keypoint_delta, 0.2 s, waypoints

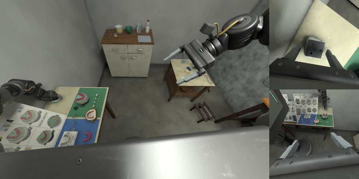R 159 262 276, -77 63 -12, -26 -12 96, 110. L -694 693 378, -7 97 24, 95 0 30, 84. Base. Camera 723, 0 83 56, 100 0 0

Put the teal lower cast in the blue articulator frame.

R500500499 L500514503499499500499499500 B500500500
